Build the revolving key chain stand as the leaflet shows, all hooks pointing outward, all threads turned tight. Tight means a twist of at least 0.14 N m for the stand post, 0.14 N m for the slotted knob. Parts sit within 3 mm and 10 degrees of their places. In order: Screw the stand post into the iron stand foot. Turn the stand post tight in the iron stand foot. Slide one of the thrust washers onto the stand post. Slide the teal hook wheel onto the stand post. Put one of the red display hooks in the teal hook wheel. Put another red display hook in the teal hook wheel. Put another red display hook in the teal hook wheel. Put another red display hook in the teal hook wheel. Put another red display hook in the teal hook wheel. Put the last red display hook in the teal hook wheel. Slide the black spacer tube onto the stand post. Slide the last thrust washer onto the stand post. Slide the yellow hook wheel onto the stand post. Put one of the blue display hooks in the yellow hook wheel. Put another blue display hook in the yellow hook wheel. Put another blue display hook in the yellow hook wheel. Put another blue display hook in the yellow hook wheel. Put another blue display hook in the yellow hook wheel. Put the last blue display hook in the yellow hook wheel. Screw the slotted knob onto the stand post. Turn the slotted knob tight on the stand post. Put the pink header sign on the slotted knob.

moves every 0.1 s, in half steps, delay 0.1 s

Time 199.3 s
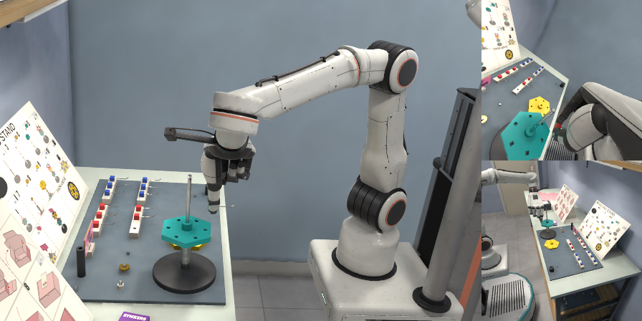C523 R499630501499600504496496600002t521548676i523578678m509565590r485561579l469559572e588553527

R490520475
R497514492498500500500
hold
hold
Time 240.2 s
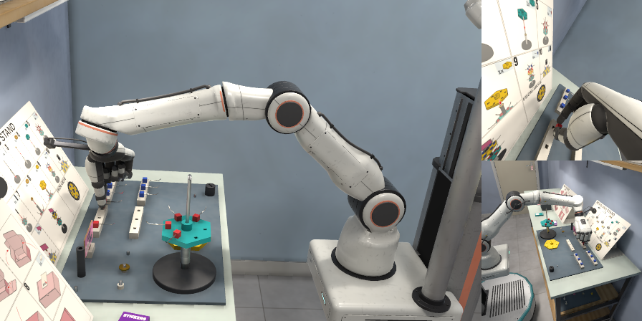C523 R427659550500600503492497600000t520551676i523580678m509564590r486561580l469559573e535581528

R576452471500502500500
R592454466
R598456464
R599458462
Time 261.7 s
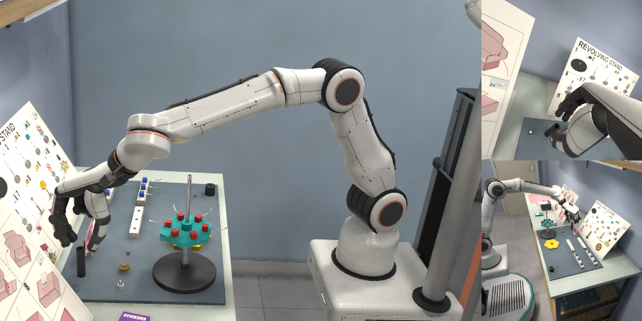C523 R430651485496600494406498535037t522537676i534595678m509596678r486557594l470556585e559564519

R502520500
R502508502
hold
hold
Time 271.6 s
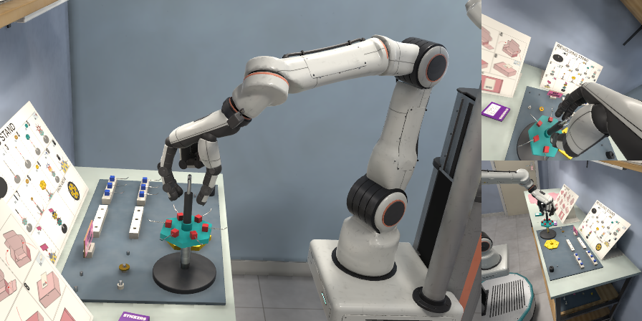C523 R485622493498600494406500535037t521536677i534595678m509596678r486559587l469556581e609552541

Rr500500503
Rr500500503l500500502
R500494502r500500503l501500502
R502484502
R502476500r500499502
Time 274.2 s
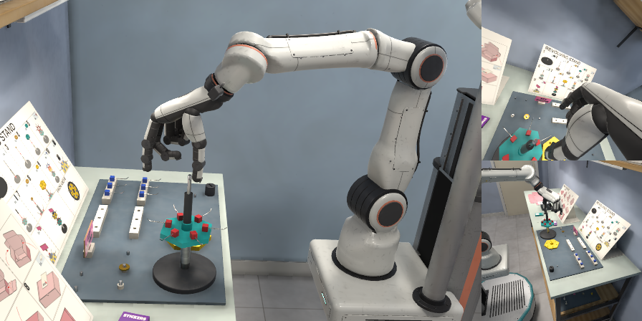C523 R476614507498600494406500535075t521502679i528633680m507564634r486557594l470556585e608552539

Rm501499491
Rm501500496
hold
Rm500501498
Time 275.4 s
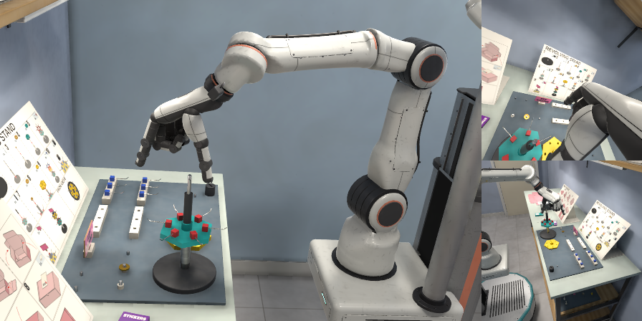C523 R475615508498600494406500533097t521486675i522648676m509562606r486557594l470556585e607552539

R458540527500468502500t500512500i500489501
R452548529498464502500t500511500i500489500
R452548525498462504500t500513500i500488500
R453550521498460504500t500515500i500489500
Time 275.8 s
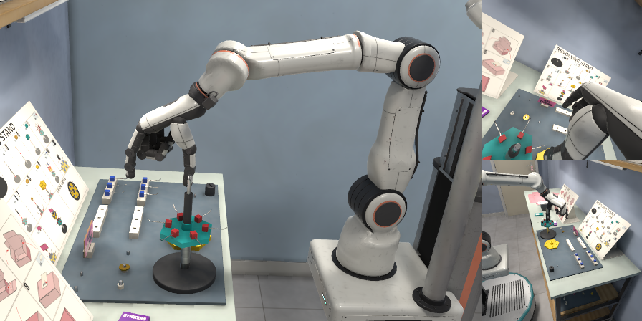C523 R468622512500600494401501515073t521504677i521635678m509562606r486557594l470556585e602552537

R453552517498460504500t500512498i500489500
R453556511498458506500t500509495i500488500
R456554501498456506500t500508488i500489496
R461556490496456504500t501508483i500488488
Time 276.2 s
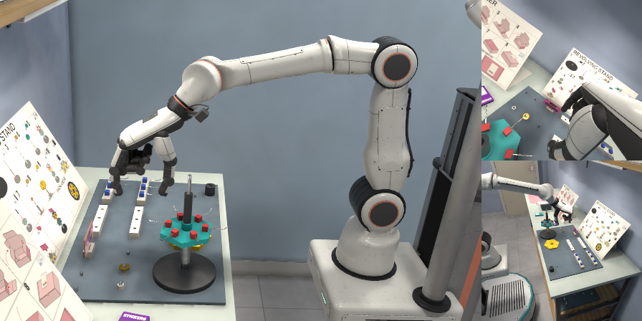C523 R457633516501600493401500485050t521520676i521621678m509562606r486557594l470556585e589552536

R467556476496456504500t500504490i501488480
R476554460496460504500t501504490i502489483
R485550451496462504500t501508494i502490490
R489546445496464504500t502511494i500501502
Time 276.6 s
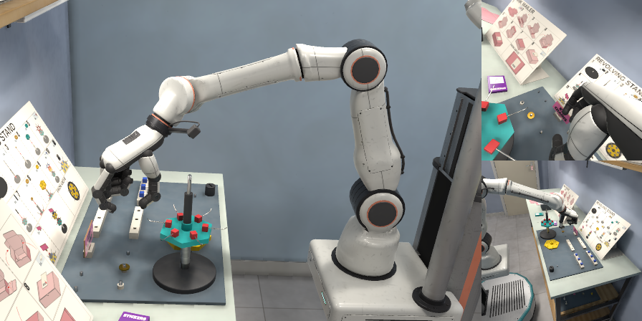C523 R449645512501600492412498453032t522529660i522603662m509562606r486557594l470556585e574556537

R493546445496464502500t501511497i499501504m500500497r500500498l500500498
R493548447496464502500t500499500i500497499m500500499r499500500l500499500
R495550452496466502500i501498496m500500501r500500501
R498544466496472502500t500498501m500500502
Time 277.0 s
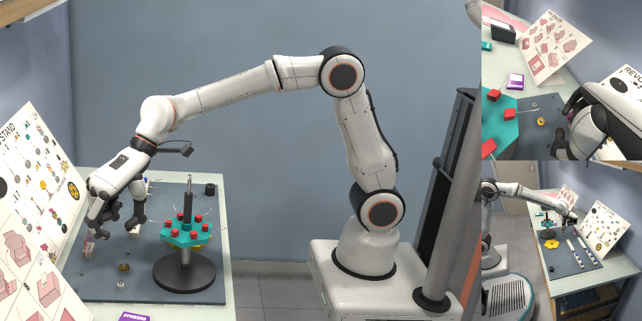C523 R447657500503600491430496429019t524540654i523599660m509562604r486557592l470556584e562561535

R499532482498480500500i500498499m500500501
R500516494498490500500t500502499i500496499m500500499r500500499l501501499
R502504498t500501500i500498500m500500499r499500500l500501500
Rt500501500i500499500
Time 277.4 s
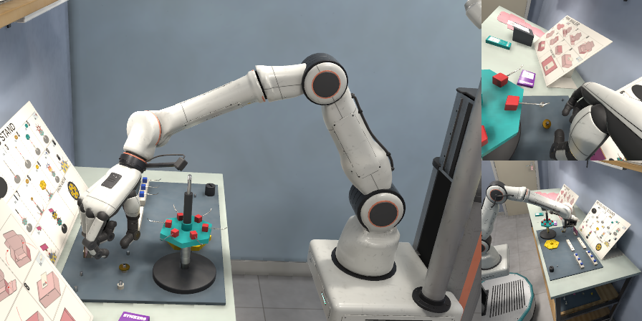C523 R446665495504599491442495419019t524538655i524595656m509562605r486557594l470555585e555565534

Rt501504499i501497499m500500498r500500498l500500498
R504498500t500500499i500499500m500500501r501500500l501500500
R508500497500494500500t500502499i500497499m500500499r500500498l501500499
R517502491500486500500t500498501i499501501m500500502r500500501l500500501
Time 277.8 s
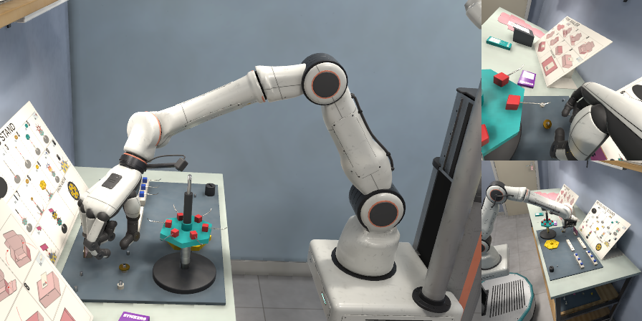C523 R446665495504599490442494419016t524540654i525593656m509562604r486557593l469556584e555565534

R523508487500480500500i500501501l500500501
R527514486500478500500
R523524489498484500500
R512528495498490500500
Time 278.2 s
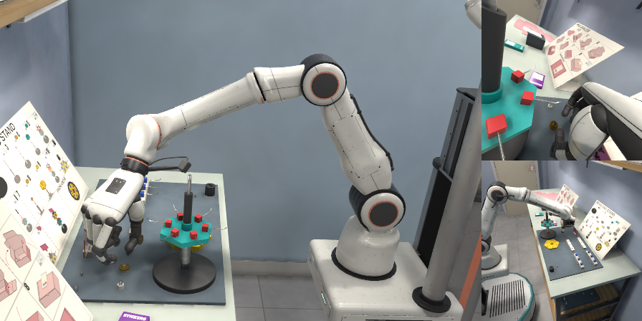C523 R450666492505599491453494412018t524539655i524594657m509562605r486557593l470556585e554565534

R506524500
R502516500
R502506500
hold
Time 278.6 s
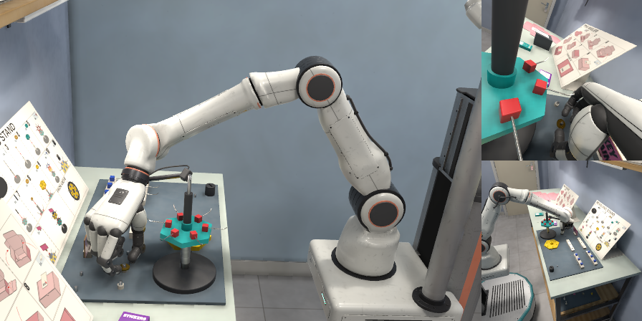C523 R452672491505599491457494410018t524539655i524594657m509562606r486557594l470556585e552567534

R502498502
hold
Rt500503500i500497500
Rt500506500i500495500
Ri500495500
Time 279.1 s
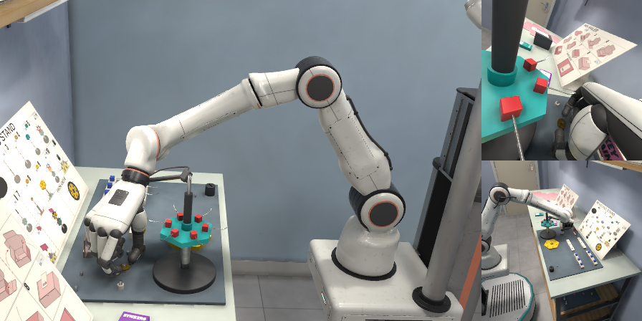C523 R452672491505599491457494410017t524539655i524594657m509562606r486557594l470556585e552567534

Ri501495500
Ri501495500
Ri501494500
Rt500502500i500494500
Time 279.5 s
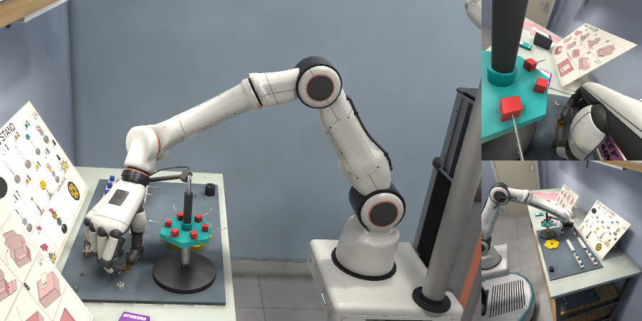C523 R452672491505599491457494410009t524545655i525588657m509562606r486557594l470556585e552567534

Rt500503500i500494500
Rt500504500i500499500
Rt500500499i500498499
Rt501502498i501496497m500500498r500500498l501500498
Rt501502498i501495497m500499495r500500496l501500496
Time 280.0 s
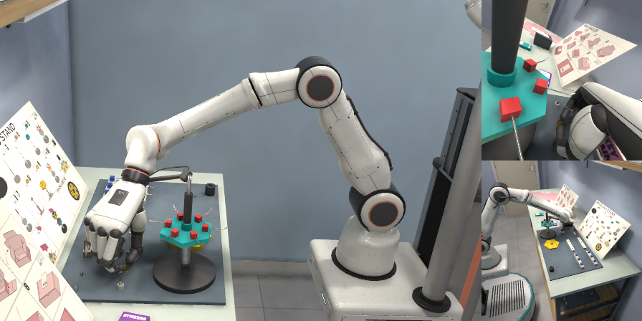C523 R452672491505599491457494410005t524547655i525584658m509562606r486557594l470556585e552567534

Rt501503499i501494498r500500496
Rm500500495r500500496l501501496
Rm500500495r500500496l501501496
Rr500500496
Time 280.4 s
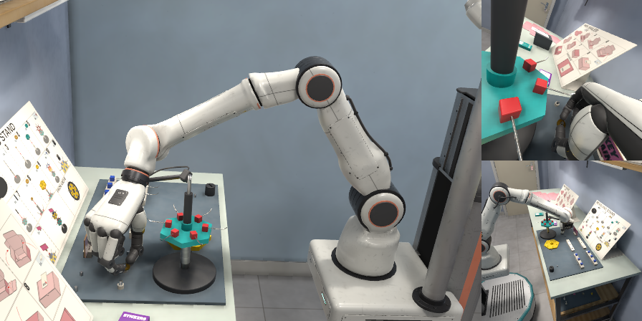C523 R452672491505599491457494410004t525546654i526583657m509561600r486557589l470556581e552567534

Rm500500496r500501496l500501497
R502494502m500500496r500501497l500501497
R502486502
R500480502m500501497r499502498l500501498
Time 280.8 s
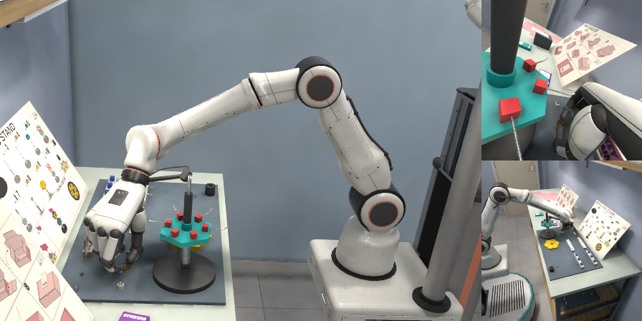C523 R452672491505599491457494410004t525546654i525583657m509561595r486557585l470557577e552567534

R498476502500502500500
R490466499500512500500
R482452497500522500500t500503499i501497498m500501500r500501499
R476428495500534500500i500498498m500501502r500500501l501499501
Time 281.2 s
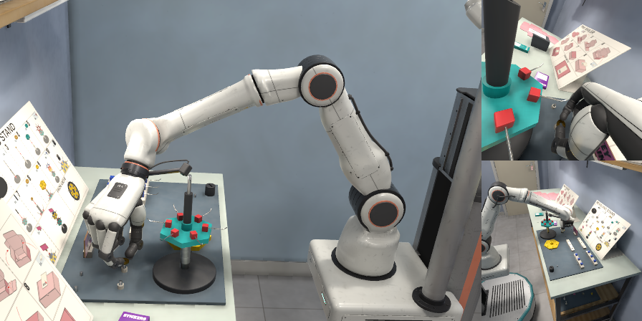C523 R451667491505599491454494412005t524546655i526582657m509562592r486559583l469559574e553565534

R474408496500544500500m500500503r500500502l501499502
R480396497502548502500i500497499
R488394497502548502500m500500501r500501500
R494390498500548502500t501504498m500501499r500501498l500500499
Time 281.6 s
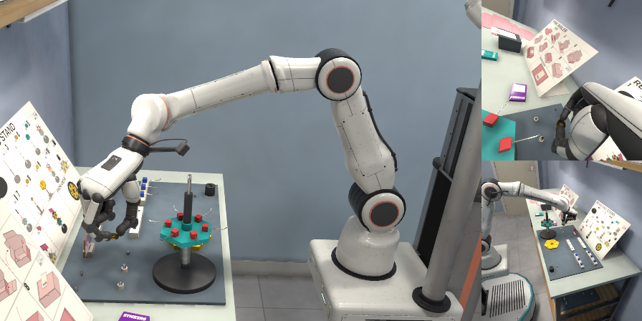C523 R445649490503599489429495430005t524546655i526582657m509562594r486559584l470558576e563560533

R500390500500548502500i501496498m500501498l500501498
R512394503502550502500
R524400503502550500500t500504498m500500498r499500499
R540414506502550500500
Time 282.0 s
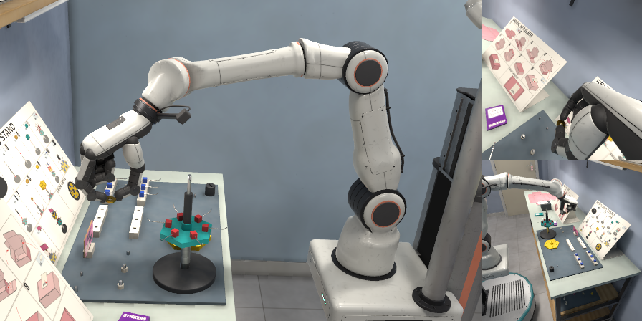C523 R444629490499599489410494456005t524546655i526582657m509563593r486560583l469558575e576555532

R556424509502552500500
R573438511502554498500
R589454514504554498500
R601470518504554498500
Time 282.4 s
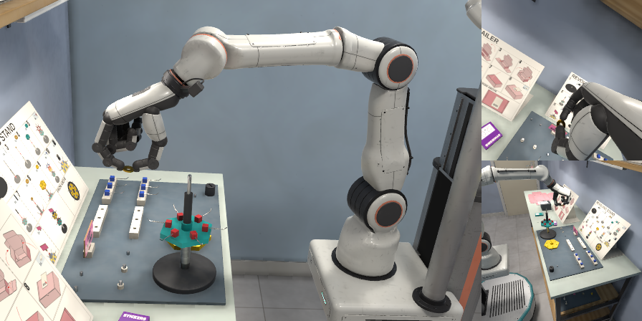C523 R456610492494599490400494499005t524546655i526582657m509563591r485560582l469559574e592552534

R609480521504552498500
R605492521502550496500
R599504516502548496500
R575514513504540494500
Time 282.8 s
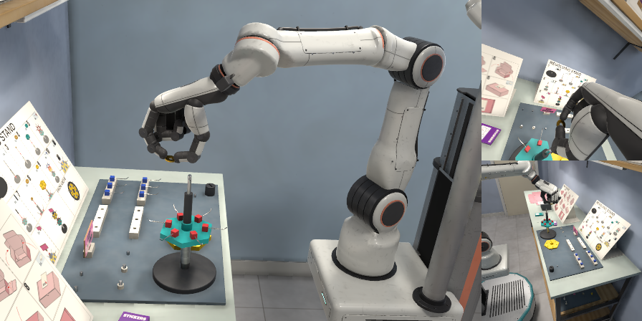C523 R475605495490599492406493533005t524546655i526582657m509563591r485560582l469559574e608552540

R546520509504530494500
R520520505502518494500
R508512502
hold
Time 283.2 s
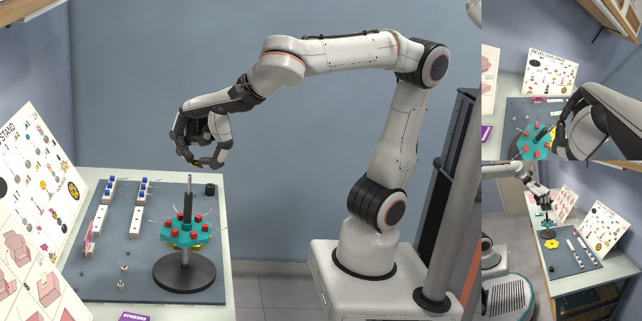C523 R488607497488599496418493557005t524546655i526582657m509563591r485560582l469559574e611552543

hold
hold
hold
R494500494
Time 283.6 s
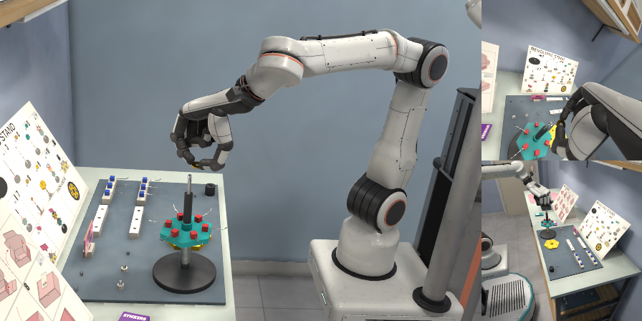C523 R488608497490599496419494558005t524546655i526582657m509563591r485560582l469559574e610552543

R489502485
R485508481
R487510481
R491514487
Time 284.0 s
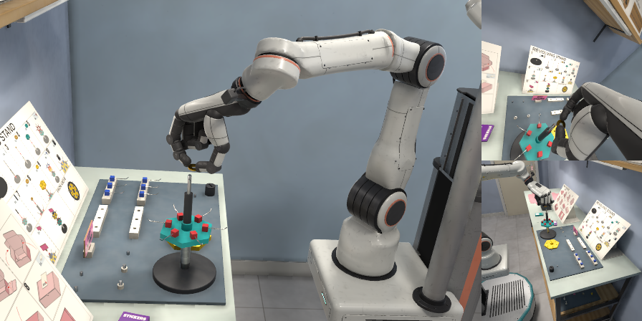C523 R486609495490599497419494558005t524546655i526582657m509563591r485560582l469559574e607552541

R498514496
R502514502
R502510502
R500506502
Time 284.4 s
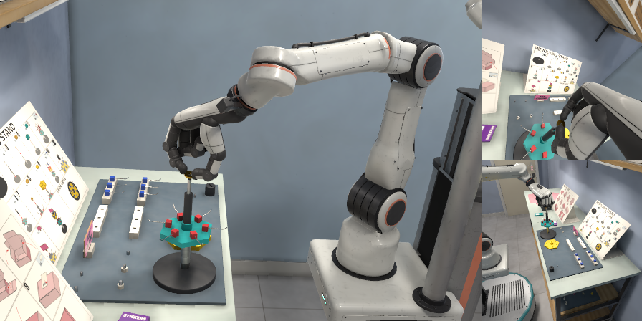C523 R485612493490599497419494558005t524546655i526582657m509563591r485560582l469559574e606552540

hold
hold
hold
R502510502
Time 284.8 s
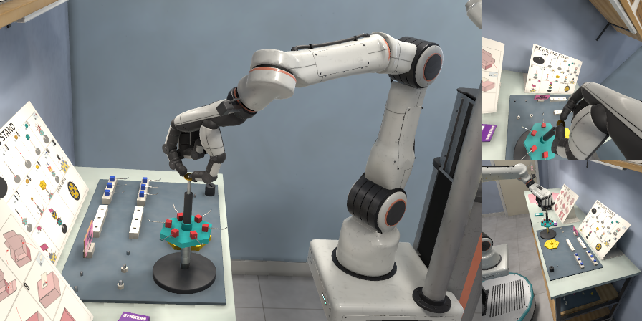C523 R485613493490599496419494558005t524546655i526582657m509563591r485560582l469559574e606552540

R502524502
R500532502
R500532502
R500526502t501505498i500497499r500501499
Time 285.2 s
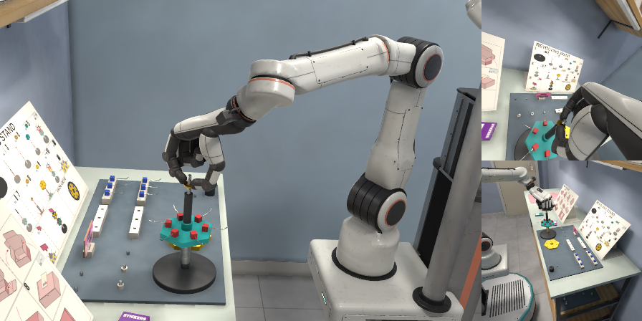C523 R485617493490599496419494558005t524546655i526582657m509563591r485560582l469559574e606552540

R502520502
hold
hold
hold
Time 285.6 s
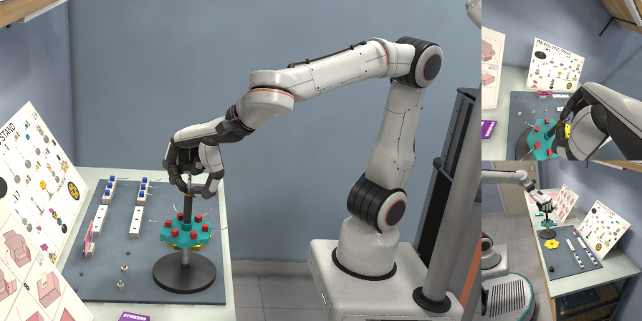C523 R485622493490599496419494558005t524546655i525582657m509563591r485560582l469559574e606552540

R500500502t501504499i501498499
Rt500501500i500499500
Rt500499500i500501500
Rt500498500
Rt500497500i500502500
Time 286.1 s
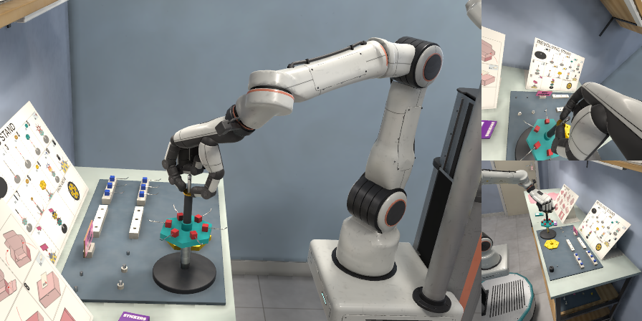C523 R485622493490599496419494558006t524546655i526583657m509563591r485560582l469559574e606552540

Rt500497500i499503500
Rt500494500i499509500m500499505r500498504l501498503
Rt499492500i498512500m500499508r500497505l501497504
Rt500495500i499509499m500499510r501497506l500499503
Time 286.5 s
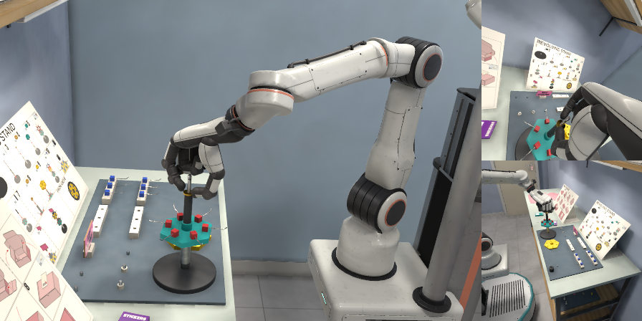C523 R485622493490599496419494558011t524542655i525587657m509563592r485560582l469558575e606552540

Rt500498500m500500508r500497505l500499502
Rm499500506r500498504l501500502
Rr500500503l501500502
R502496502r500500503l501500502
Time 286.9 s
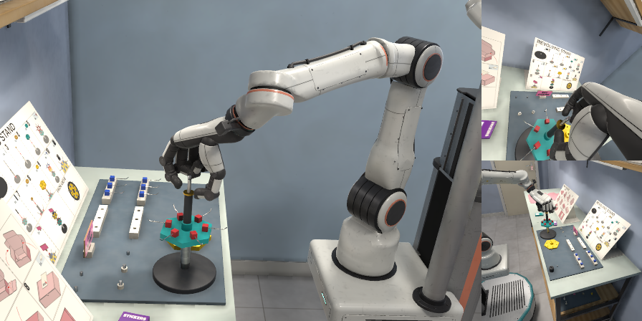C523 R485622493490599496419494558020t524537655i524596656m509562604r486556589l469556579e606552540

R504486504m500500501r500501502l500500502
R507478510r500501502l500500502
R520480531r500501502l500500503
R533490554
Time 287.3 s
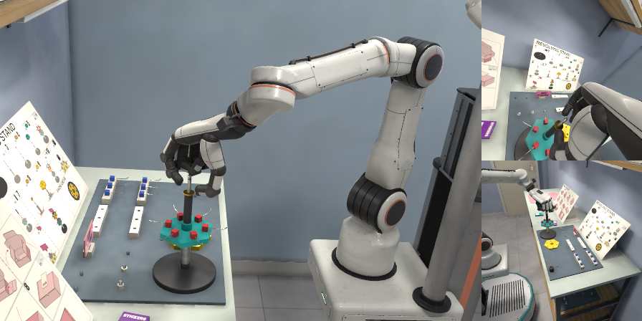C523 R486620494490599496419494558020t524537655i524596656m509562605r486556592l469556581e607552541

R542514573498502500500
R539540581496504500500l501500501
R527558586496506500500
R509562587496506500500
